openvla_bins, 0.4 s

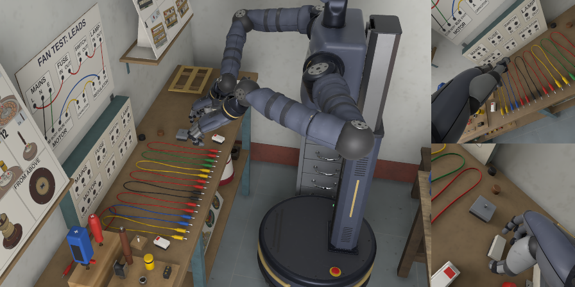R -54 -80 1886, 3 78 62, -96 -14 23, 38, tips 15 10 125, 15 83 125, 6 44 74, -10 40 66, -22 39 60. L -8 -4 1408, 3 78 63, 98 9 -17, 0, tips 64 -96 80, 23 -80 105, 5 -84 111, -13 -78 106, -31 -69 91. Base. Camera 1947, -3 -78 -63

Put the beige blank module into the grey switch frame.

129 132 132 128 128 128 32 128 134 128 128 120 128 128 128 128 128 128 128 128 128 128 128 128 128 128 128 128 0 128 128 128 128 128 128 128 128 128 128 128 128 128 128 128 128 128 128
